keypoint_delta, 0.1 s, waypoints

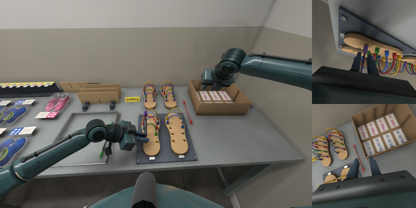R 249 324 486, 6 84 54, 99 2 -13, 30. L -49 466 307, 72 64 28, -36 0 93, 18. Base. Camera 540, 0 66 75, 100 0 0

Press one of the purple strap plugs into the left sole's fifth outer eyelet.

R499500500 L500501500507500483493500517 B500500500
